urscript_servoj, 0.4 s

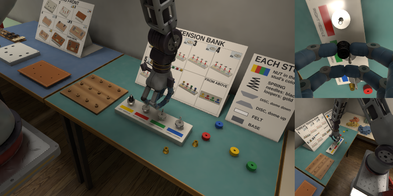R joints 20 44 115 -1 22 -8, 637 -169 93, -1 0 -100, 98 -19 -1, 15, tips 18 -16 131, 18 15 131, -18 7 130, -18 -5 130. Torso joints 573. Base. Camera 120 -429 575, 68 40 -62, 55 -84 6
servoj([0.3464, 0.7687, 2.0026, -0.0094, 0.3753, -0.1444])
rq_move(225)
set_thumb([0.018, -0.016, 0.131])
set_index([0.018, 0.015, 0.131])
set_middle([-0.018, 0.007, 0.130])
set_ring([-0.018, -0.005, 0.130])
set_torso([0.573])
set_base([0.000, 0.000, 0.0000])

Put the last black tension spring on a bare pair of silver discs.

servoj([0.2852, 0.7645, 2.0123, 0.0075, 0.3693, -0.2970])
rq_move(255)
set_thumb([0.018, -0.012, 0.128])
set_index([0.018, 0.009, 0.128])
set_middle([-0.018, 0.003, 0.127])
set_ring([-0.018, -0.001, 0.127])
